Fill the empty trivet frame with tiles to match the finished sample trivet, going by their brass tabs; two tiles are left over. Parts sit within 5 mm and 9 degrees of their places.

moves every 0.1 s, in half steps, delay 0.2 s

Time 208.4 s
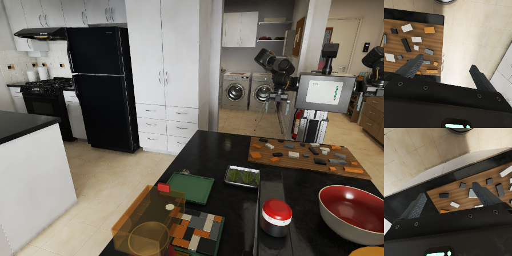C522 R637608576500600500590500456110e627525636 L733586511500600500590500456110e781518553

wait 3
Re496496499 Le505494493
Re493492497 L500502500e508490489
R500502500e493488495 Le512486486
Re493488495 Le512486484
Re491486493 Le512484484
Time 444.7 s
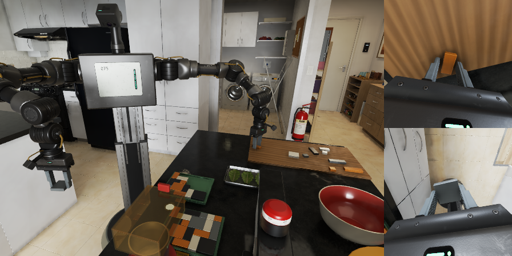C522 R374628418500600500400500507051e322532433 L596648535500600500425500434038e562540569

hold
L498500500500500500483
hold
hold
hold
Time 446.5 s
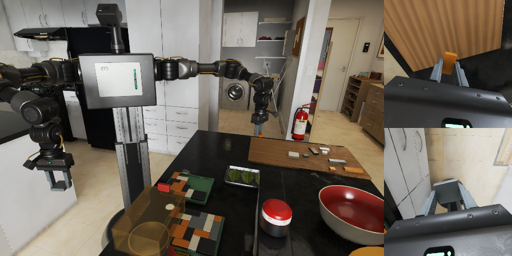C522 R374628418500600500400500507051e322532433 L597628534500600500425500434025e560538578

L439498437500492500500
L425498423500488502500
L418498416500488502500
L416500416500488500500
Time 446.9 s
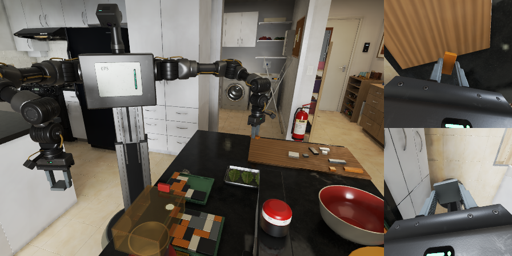C522 R374628418500600500400500507051e322532433 L588628526500600500428500431025e560538576

L416500416500488500500
L416500416498486502500
L418498416498486502500
L418498416500486500500
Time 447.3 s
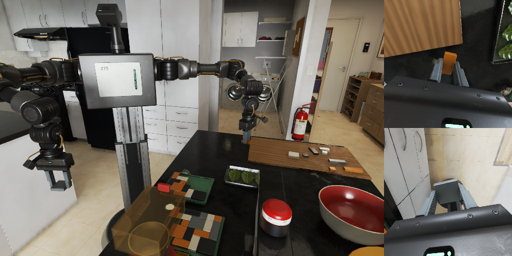C522 R374628418500600500400500507051e322532433 L569628507500600500435500424025e563538562

L416498416500488500500
L416500416500488500500e501496405
L416500418500488502500e494492400
L418498416500488502500
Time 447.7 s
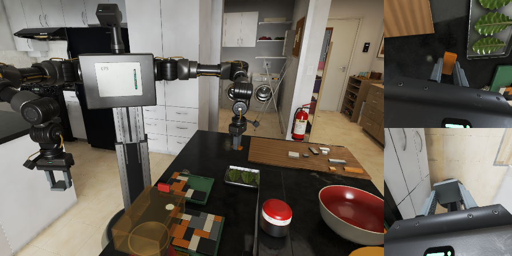C522 R374628418500600500400500507051e322532433 L552628490500600500442500418025e564538544

L418498416500486500500
L418498416500486500500
L416500416500488500500
L416502418500488502500e461494393
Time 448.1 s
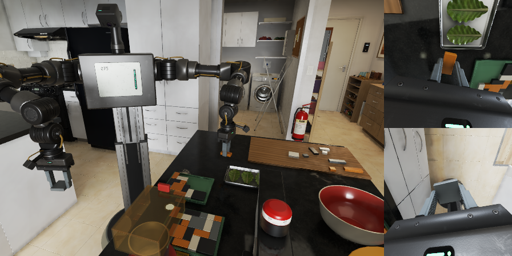C522 R374628418500600500400500507051e322532433 L538628475500600500449500414025e562537528

L418504418498488500500e455486394
L420506417498488500500e448492399
L418514418500486500500e439510398
L421526421500486500500e435518407
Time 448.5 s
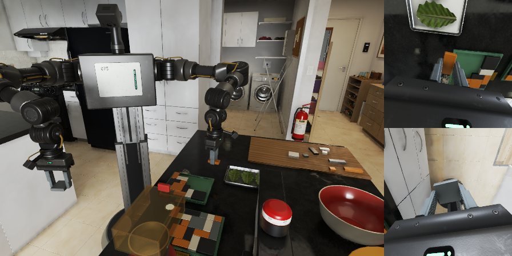C522 R374628418500600500400500507051e322532433 L519629456500600500458500409025e551536501

L433534432498488500500
L447536446498492500500
L469536468498494500500
L486532486498496500500
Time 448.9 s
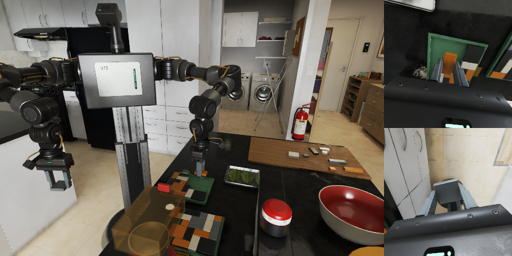C522 R374628417500600500400500507051e322531433 L505635442500600501465501406025e539541485

L498520498
hold
hold
hold
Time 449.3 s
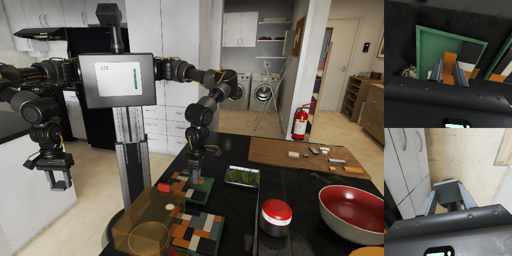C522 R374628418500600500400500507051e322531433 L503640440500600500467500406025e536544483

hold
L500514500500498500500
L500530502
L500536502
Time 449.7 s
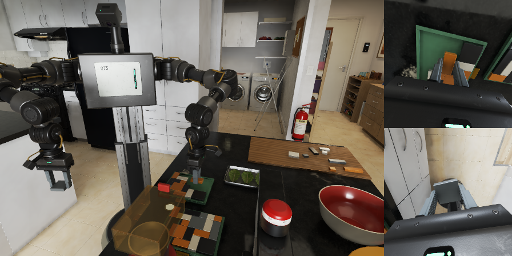C522 R374628418500600500400500507051e322531433 L503640440500600500468500405025e536544483

L500530500
L498522500
L498516500
L496508503
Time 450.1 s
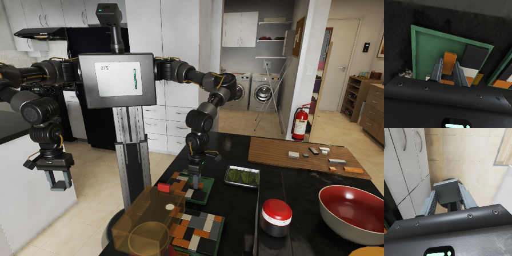C522 R374628418500600500400500507051e322531433 L503647440500600500468500405025e535548483

L494504503
L494502503
hold
hold
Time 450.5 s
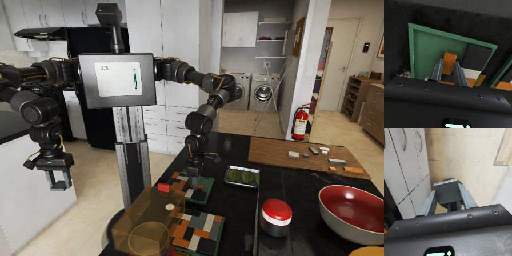C522 R374628418500600500400500507051e322531433 L502648440500600500468500405025e535549482

L500500500502500500510
L500500500500500500505
L500500500
L500500502500500500500
L500500500500500500500
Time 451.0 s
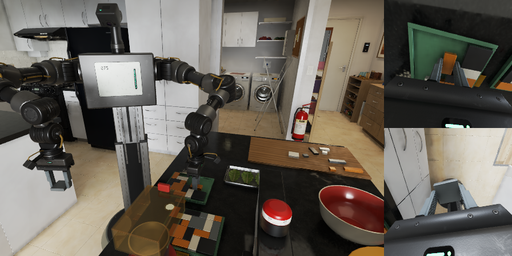C522 R374628418500600500400500507051e322531433 L502648440500600500468500405033e534550482

L502494500490500504500
L502488500481500505500
L500486502473500508500
L500488500473500510500
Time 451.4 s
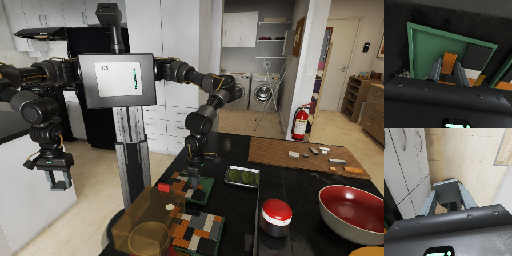C522 R374628417500600500400500507051e322531433 L502648440498600496468496405030e538549486

L500492498481500507500
L497496492
L492500487
L491502479
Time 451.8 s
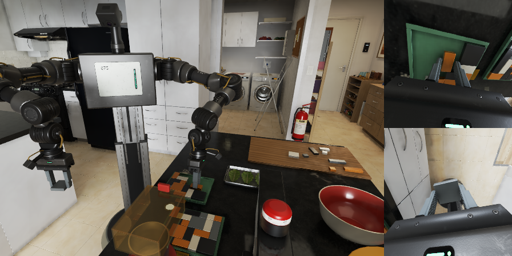C522 R375628418500600500400500507051e322531433 L502646440494598481469480407030e544550493

L493500481
L496500486
hold
hold
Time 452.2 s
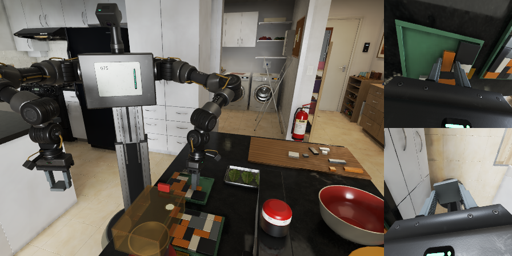C522 R374628417500600500400500507051e322531433 L501646436494598481469480407030e542550490

L500500502
L503498506
L503488508
L503472506504500499500e501476496
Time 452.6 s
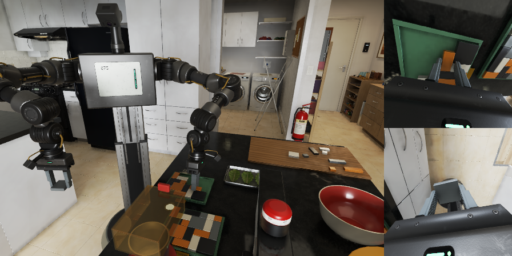C522 R374628418500600500400500507051e322531433 L501646436493598481469480407030e542550490

L501444508521500493500e476452461
L502420510537500488500e456434440
L501422506531500489500e462442451
L498442502
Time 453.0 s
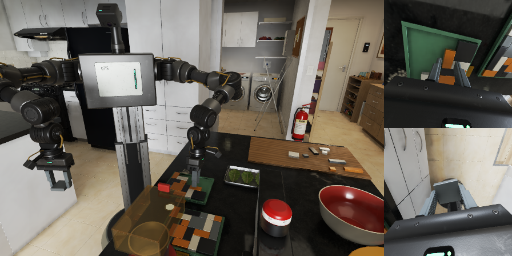C522 R375628418500600500400500507051e322532433 L502638438496599489468489406030e539542485

L500470502506500499500e493472491
hold
hold
L500500500
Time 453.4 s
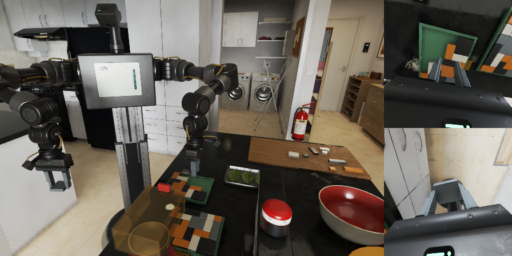C522 R374628418500600500400500507051e322532433 L501628438500600500468500405030e536536482

hold
hold
hold
L500498502
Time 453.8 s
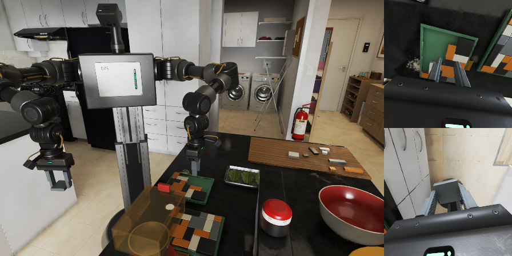C522 R374628418500600500400500507051e322532433 L502628438500600500468500405030e536536482

hold
hold
hold
B500500502
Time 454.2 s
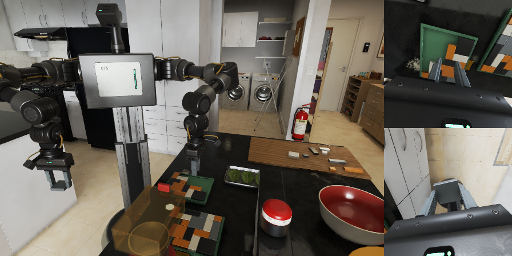C522 R374628418500600500400500507051e322532433 L502628438500600500468500405030e536536482

B499500509
L500500502 B497500521
L503500504 B495500532
R505498503 B494500542
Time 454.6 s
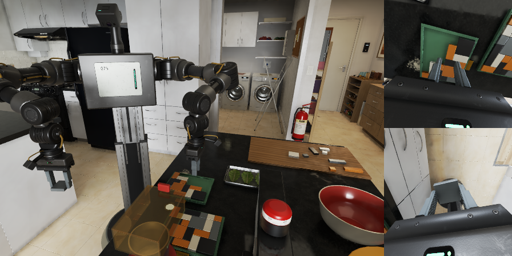C522 R375628417500600500400500506051e323532432 L502628439500600500469500405030e537536483

R505498503 B493500552
L503500504 B492500560
R502498500 B491499567
B490499573
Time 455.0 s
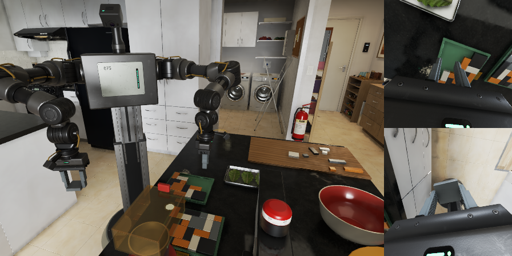C522 R391628418500600500400500495051e338532426 L515628454500600500480500402030e544536502

B490499577
B489499579
L500498502500498498500 B489499582
B488499582
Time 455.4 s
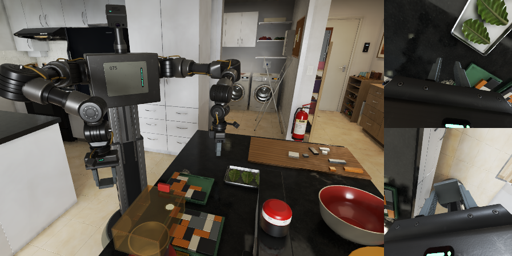C522 R423628423500600500404500471051e373532419 L534628488499600500504500400030e551536547

L498498502500500500500 B489499580
L498500500 B489499577
B490499573
B491499567
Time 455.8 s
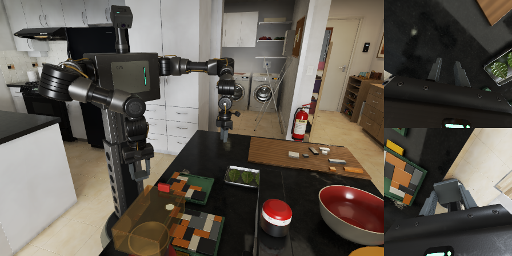C522 R452628437500600500414500449051e404532420 L545628527500600500528500404030e548536586

B492499559
B493499552
B494500543
R498500498 L497498496 B496500532
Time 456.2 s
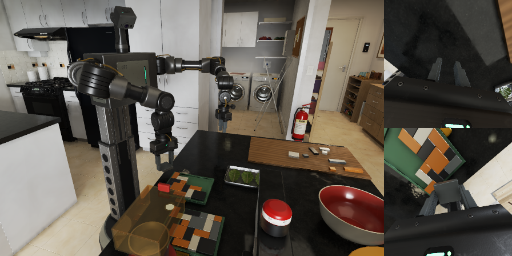C522 R471628450500600500424500435051e423532425 L547628555500600500544500410030e541536610

B497500522
R497500496 B499500511
R497500496 L501500496
hold
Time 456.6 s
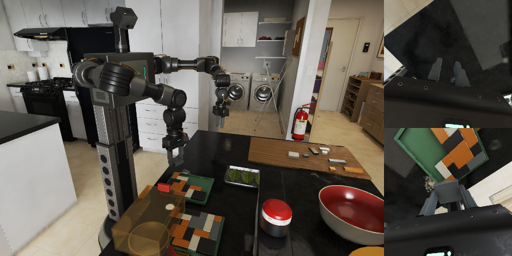C522 R480628460500600500431500428051e435532430 L545628571500600500553500415030e534536625

L500500498
hold
hold
hold
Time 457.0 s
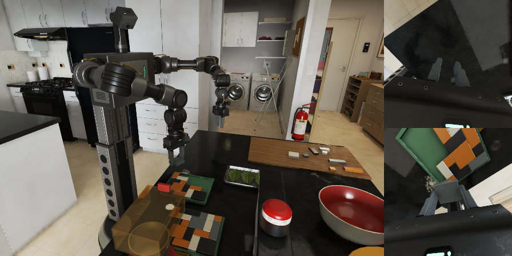C522 R481628460500600500431500427051e436532430 L545628571500600500553500415030e534536626

hold
R530510485500482500500 L479500471
R562522470500466500500 L461500443
R583534461500454500500 L445500420e505494426
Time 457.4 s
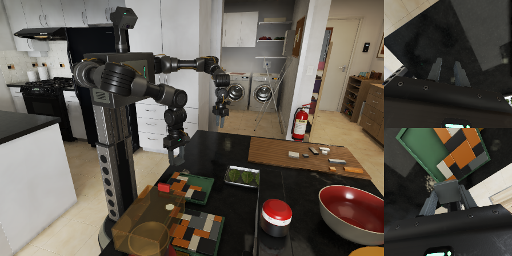C522 R481628460500600500431500428051e436532430 L545628571500600500553500415030e534536626

R585544458500450498500 L444502416e501484417
R566544467500456498500 L453500431e497486428
R538538482498468498500 L464500453
R513522494498484498500 L480498477
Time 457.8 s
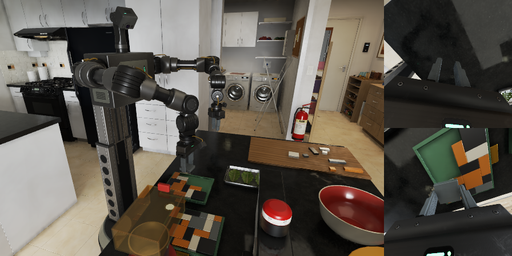C522 R495634453499600501454500411051e444535437 L536628558500600500553500415030e534535613

R504508501
hold
hold
hold
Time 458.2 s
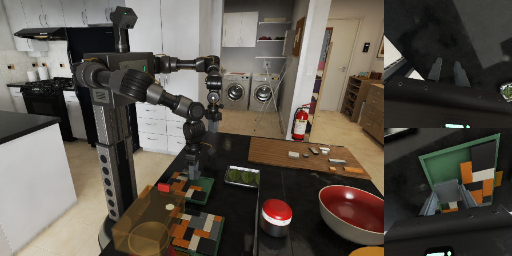C522 R500640450500600500468500405051e448538441 L531628551500600500553500415030e534534606

hold
R498514500
R498530502500498500500
R498536502
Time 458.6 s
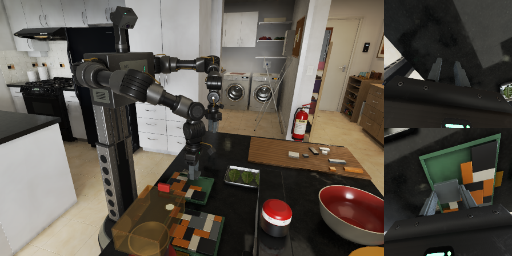C522 R500640450500600500467500405051e448539442 L531628551500600500553500415030e534534606

R500528500
R500522498
R498516500
R496508503
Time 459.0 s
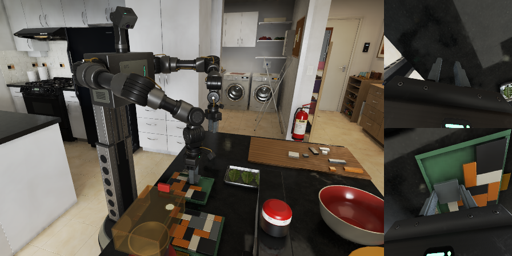C522 R500646451500600500468500405051e449543443 L531628551500600500553500415030e534534606

R492504503
hold
hold
R498502500
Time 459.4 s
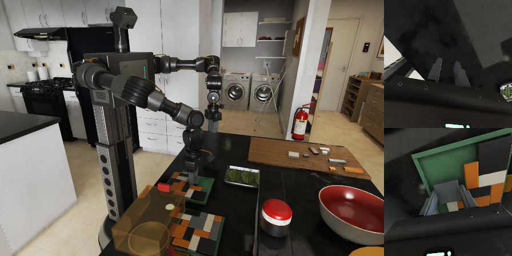C522 R499648451500600500468500405051e449545443 L531628551500600500553500415030e534534606

R498502500500500500510
R500502500500500500505
hold
hold
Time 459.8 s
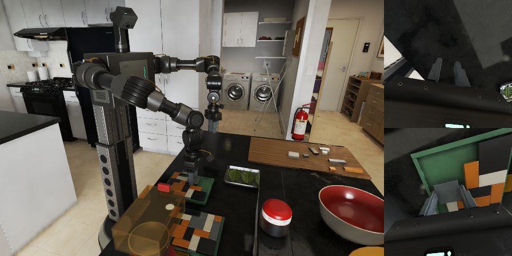C522 R499649451500600500468500405051e448545443 L531628551500600500553500415030e534534606

R500498500
R500492500496500503500
R500486500490500504500
R500486502486500504500
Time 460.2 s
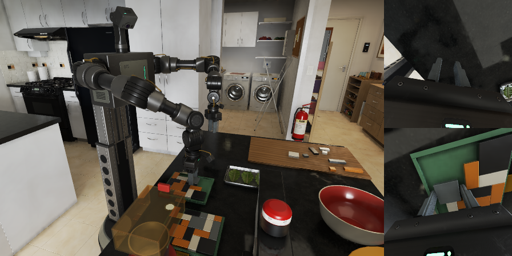C522 R499649451500600500468500405056e448545443 L531628551500600500553500415030e534534606

R498490500485500504500
R499494496
R497496492
R496498485
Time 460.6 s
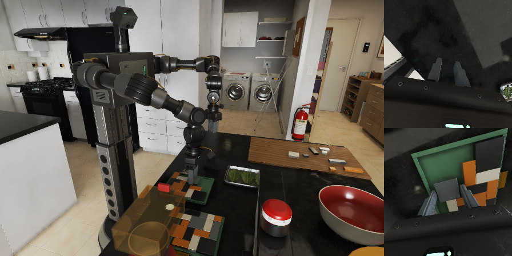C522 R499646451497600491469490406056e451543446 L531628551500600500553500415030e534534606

R493500481
R493500483
R494500487
R497500492498500500500
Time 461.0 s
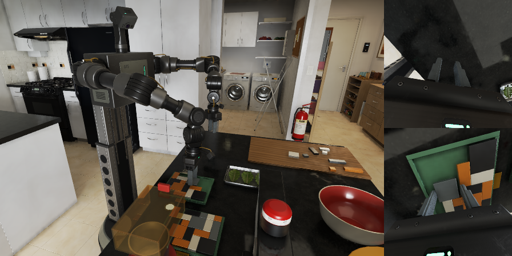C522 R498646448497599490468490406056e451543445 L531628551500600500553500415030e534534606

hold
R500500502
R503498506
R503488506
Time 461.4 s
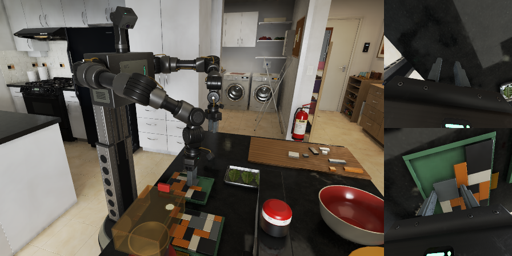C522 R498646447497599490468489406056e450542444 L531628551500600500553500415030e534534606

R499474506502500500500
R486454514506500499500
R469438523512500496500
R450438532514500496500
